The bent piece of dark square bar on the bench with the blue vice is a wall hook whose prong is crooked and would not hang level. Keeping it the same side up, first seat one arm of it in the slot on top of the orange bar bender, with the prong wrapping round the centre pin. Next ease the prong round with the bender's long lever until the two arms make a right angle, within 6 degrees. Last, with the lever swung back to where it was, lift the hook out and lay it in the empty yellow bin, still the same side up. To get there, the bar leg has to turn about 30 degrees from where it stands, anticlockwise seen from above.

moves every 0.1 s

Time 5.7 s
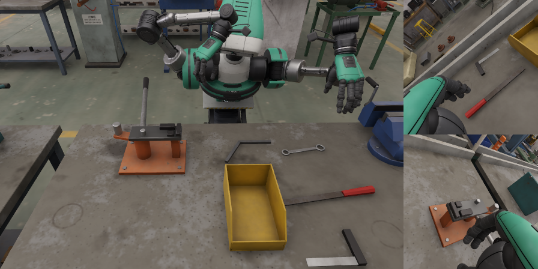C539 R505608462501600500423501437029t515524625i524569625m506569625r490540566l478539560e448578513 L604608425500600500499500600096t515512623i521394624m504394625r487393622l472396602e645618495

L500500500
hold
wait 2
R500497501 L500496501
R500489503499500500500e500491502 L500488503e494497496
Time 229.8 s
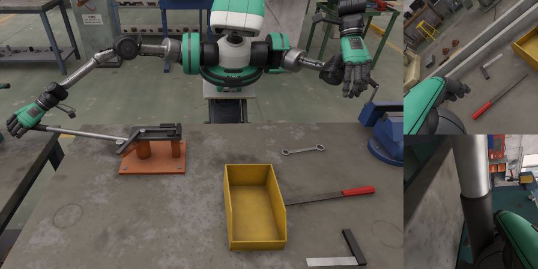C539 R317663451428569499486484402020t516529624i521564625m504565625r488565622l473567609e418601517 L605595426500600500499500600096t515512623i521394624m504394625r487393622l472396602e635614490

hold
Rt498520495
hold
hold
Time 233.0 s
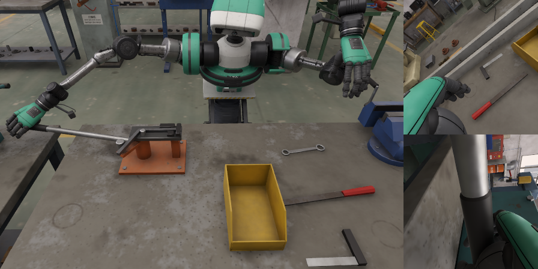C539 R317663451428569498486483402021t516528625i521564625m504565625r488565622l473567609e417602518 L605595426500600500499500600096t515512623i521394624m504394625r487393622l472396602e635614490

hold
R502501487
hold
hold
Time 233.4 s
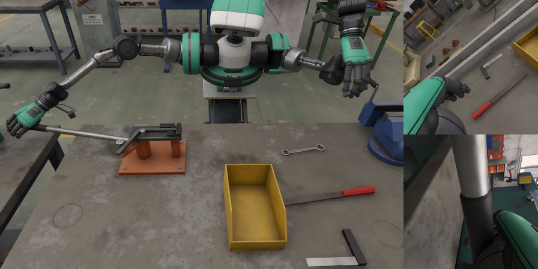C539 R317663451428569498486484402021t516528625i521564625m504565625r488565622l473567609e417602518 L605595426500600500499500600096t515512623i521394624m504394625r487393622l472396602e635614490

hold
Rt499523494
hold
hold
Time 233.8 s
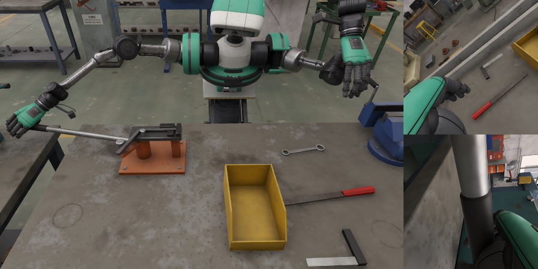C539 R317663451428569498487483402021t516528625i521564625m504565625r488565622l473567609e417602518 L605595426500600500499500600096t515512623i521394624m504394625r487393622l472396602e635614490

hold
hold
hold
hold
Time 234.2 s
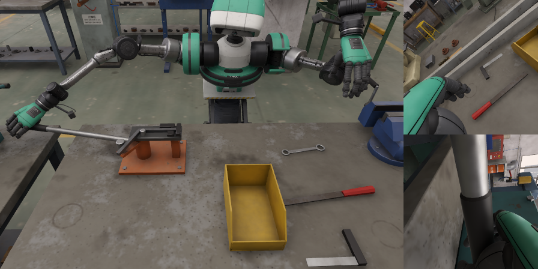C539 R317663451428569498486483402021t516529624i521564625m504565625r488565622l473567609e417602518 L605595426500600500499500600096t515512623i521394624m504394625r487393622l472396602e635614490

hold
hold
Rt499523494
hold
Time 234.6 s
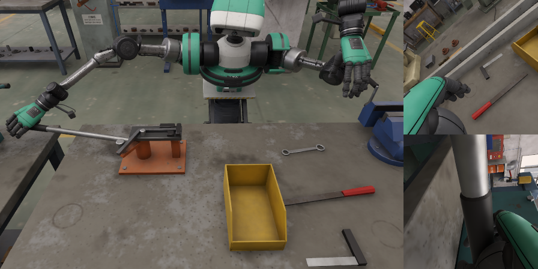C539 R317663451428569498486483402021t516529624i521564625m504565625r488565622l473567609e417602518 L605595426500600500499500600096t515512623i521394624m504394625r487393622l472396602e635614490

hold
hold
hold
hold
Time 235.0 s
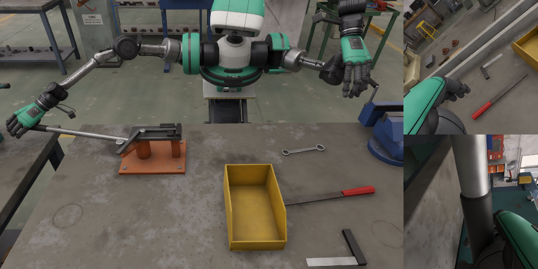C539 R317663451428569498486483402020t516529624i521564625m504565625r488565622l473567609e417602518 L605595426500600500499500600096t515512623i521394624m504394625r487393622l472396602e635614490

R502501487
hold
hold
Rt499523493
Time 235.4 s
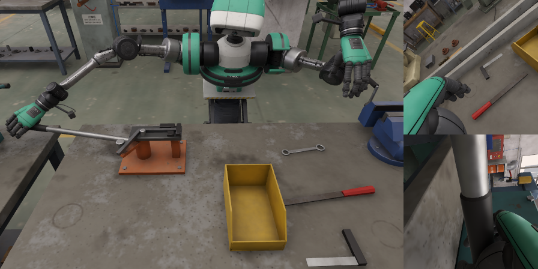C539 R317663451428569498486484402021t516529624i521564625m504565625r488565622l473567609e417602518 L605594426500600500499500600096t515512623i521394624m504394625r487393622l472396602e635614490

hold
hold
Rt499522494
hold
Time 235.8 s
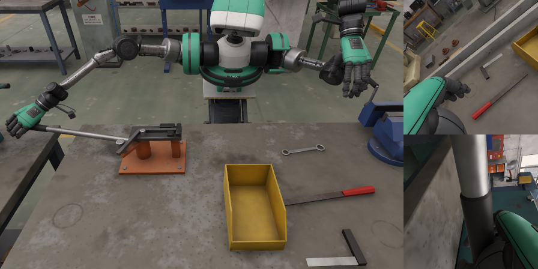C539 R317663451428569498486483402019t517530624i521564625m504565625r488565622l473567609e417602518 L605595426500600500499500600096t515512623i521394624m504394625r487393622l472396602e635614490

hold
hold
Rt499521494
R502500487
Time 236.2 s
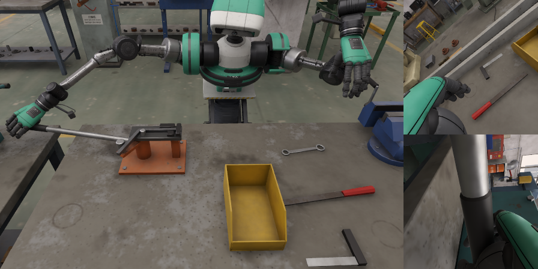C539 R317663451428569499486484402019t517530624i521564625m504565625r488565622l473567609e417602518 L605595426500600500499500600096t515512623i521394624m504394625r487393622l472396602e635614490

Rt499521495
hold
hold
hold
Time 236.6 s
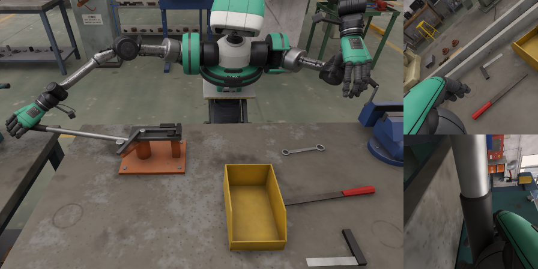C539 R317663451428569498486484402021t517529624i521564625m504565625r488565622l473567609e417602518 L605595426500600500499500600096t515512623i521394624m504394625r487393622l472396602e635614490

hold
hold
R502501487
hold
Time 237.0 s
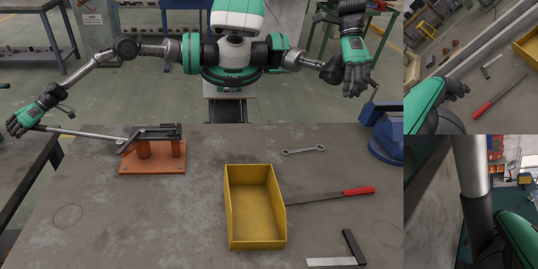C539 R317663451427569498487483402021t517529624i521564625m504565625r488565622l473567609e417602518 L605594426500600499499500600096t515512623i521394624m504394625r487393622l472396602e635614490

hold
hold
hold
hold
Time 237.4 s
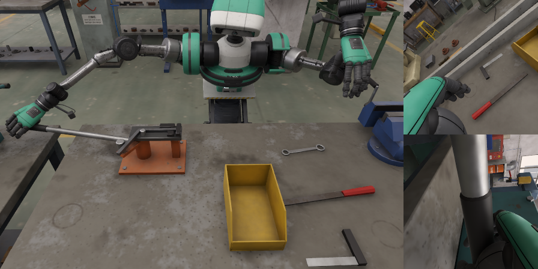C539 R317663451427569498487483402021t517528624i521564625m504565625r488565622l473567609e417602518 L605594426500600499499501600096t515512623i521394624m504394625r487393622l472396602e635614490

hold
hold
hold
Rt499523494
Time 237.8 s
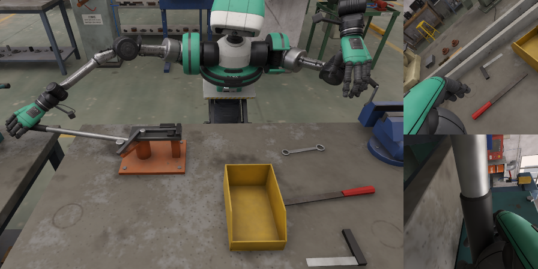C539 R317663451427569498487483402021t517528624i521564625m504565625r488565622l473567609e417602518 L605595426500600500499500600096t515512623i521394624m504394625r487393622l472396602e635614490

hold
hold
hold
R502501487
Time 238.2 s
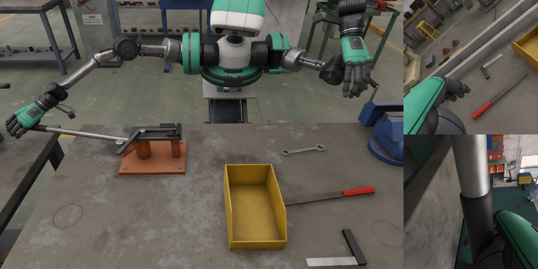C539 R317663451427569498487483402021t517529624i521564625m504565625r488565622l473567609e417602518 L605595426500600500499500600096t515512623i521394624m504394625r487393622l472396602e635614490

Rt499523494
hold
Rt498524494
hold
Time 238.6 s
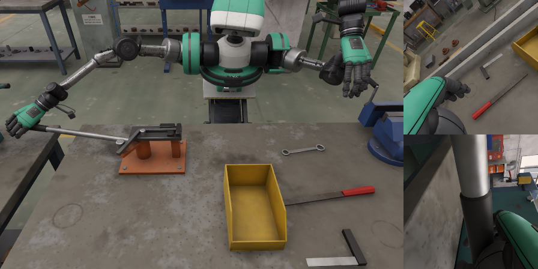C539 R317663451427569498487483402021t517529624i521564625m504565625r488565622l473567609e417602518 L605594427500600499499501600096t515512623i521394624m504394625r487393622l472396602e635614490

hold
hold
hold
hold
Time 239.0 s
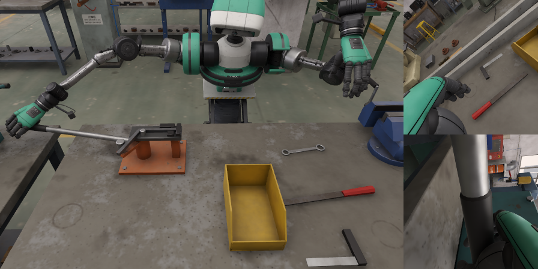C539 R317663451427569498487483402021t517529625i521564625m504565625r488565622l473567609e417602518 L605594427500600499499501600096t515512623i521394624m504394625r487393622l472396602e635614490

hold
Rt499524493
hold
hold
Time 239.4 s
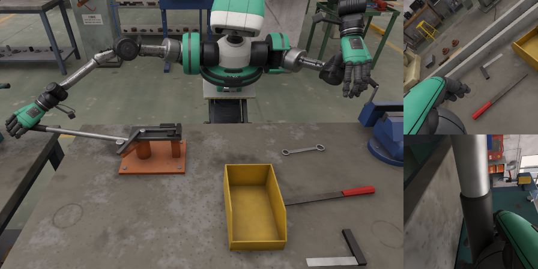C539 R317663451427569498487483402020t517529624i521564625m504565625r488565622l473567609e417602518 L605594426500600499499501600096t515512623i521394624m504394625r487393622l472396602e635614490

hold
R503501486t498523494
hold
hold
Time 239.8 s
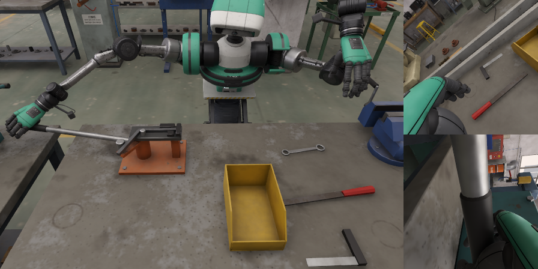C539 R317663451427569498486483402020t517529624i521564625m504565625r488565622l473567609e417602517 L605594427500600499499501600096t515512623i521394624m504394625r487393622l472396602e635614490

hold
hold
hold
hold
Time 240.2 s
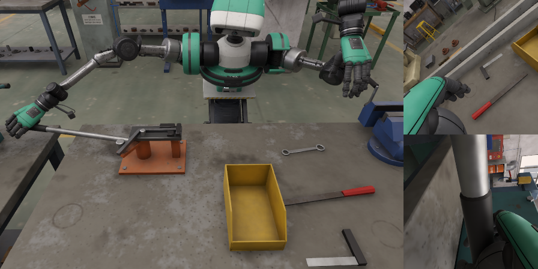C539 R317663450427569498487483402020t517529624i521564625m504565625r488565622l473567609e417602517 L605594427500600499499501600096t515512623i521394624m504394625r487393622l472396602e635614490

R503501486
hold
hold
hold
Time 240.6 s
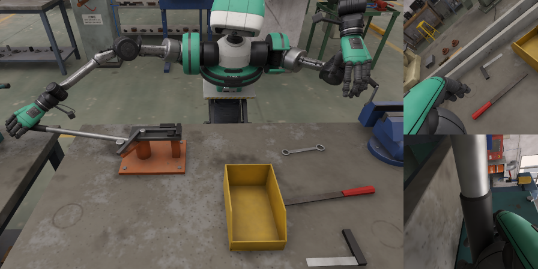C539 R317663450427569498487483402020t517529624i521564625m504565625r488565622l473567609e417602517 L605594427500600499499501600096t515512623i521394624m504394625r487393622l472396602e635614490

hold
hold
hold
hold
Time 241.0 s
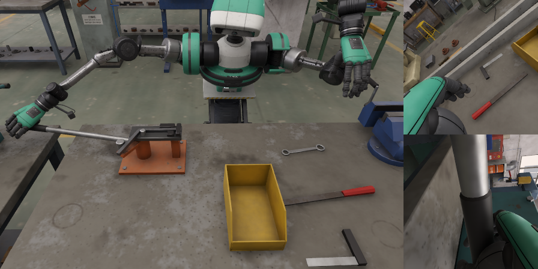C539 R317663450427569498487483402020t517529624i521564625m504565625r488565622l473567609e417602517 L605594427500600499499501600096t515512623i521394624m504394625r487393622l472396602e635614490

R503501486502502500500
Rt498523494
hold
hold
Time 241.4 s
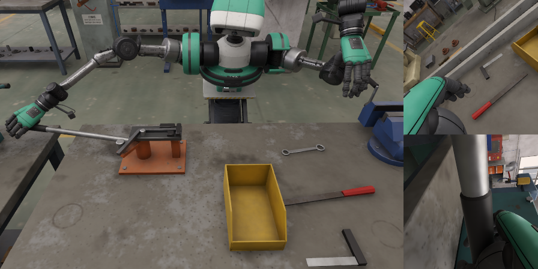C539 R317663450427569497487483402020t517529624i521564625m504565625r488565622l473567609e417603518 L605594427500600499499501600096t515512623i521394624m504394625r487393622l472396602e635614490

hold
hold
hold
hold
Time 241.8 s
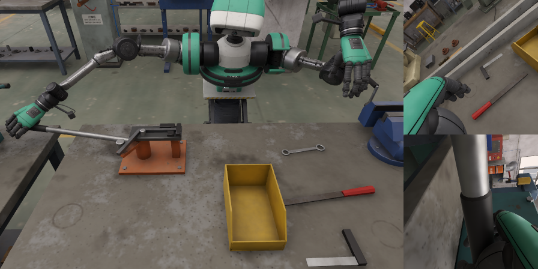C539 R317663450427569497487483402020t517529624i521564625m504565625r488565622l473567609e417602518 L605594426500600499499500600096t515512623i521394624m504394625r487393622l472396602e635614490

R502500486
hold
hold
hold
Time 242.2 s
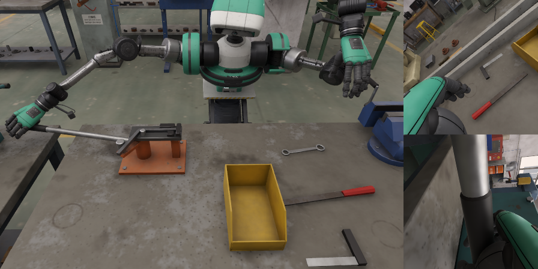C539 R317663450427569497487483402020t517529624i521564625m504565625r488565622l473567609e417603518 L605595427500600500499500600096t515512623i521394624m504394625r487393622l472396602e635614490

hold
hold
hold
hold
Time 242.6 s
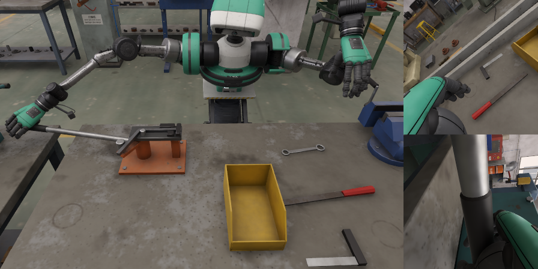C539 R317663450427569497487483402021t517529624i521564625m504565625r488565622l473567609e417603518 L605594427500600499499501600096t515512623i521394624m504394625r487393622l472396602e635614490

Rt499524493
hold
hold
R503501486
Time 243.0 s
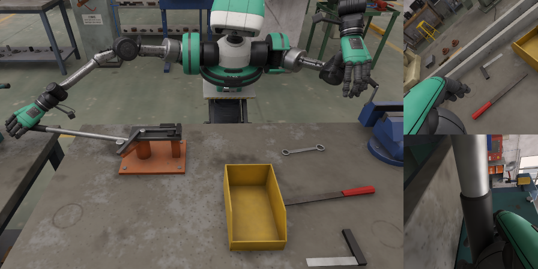C539 R317663450427569497487483402020t517529624i521564625m504565625r488565622l473567609e417603518 L605594427500600499499501600096t515512623i521394624m504394625r487393622l472396602e635614490

hold
hold
Rt498523494
hold
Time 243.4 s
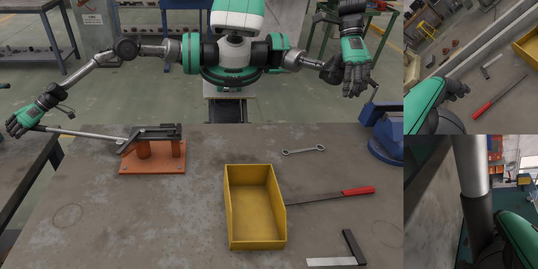C539 R317663450427569497487483402020t517530624i521564625m504565625r488565622l473567609e417603518 L605594426500600499499501600096t515512623i521394624m504394625r487393622l472396602e635614490

hold
hold
hold
hold
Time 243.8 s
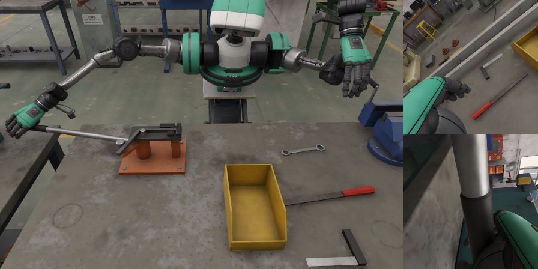C539 R317663450427569497487483402020t517529624i521564625m504565625r488565622l473567609e417603518 L605594426500600499499500600096t515512623i521394624m504394625r487393622l472396602e635614490

R502500486
hold
hold
hold
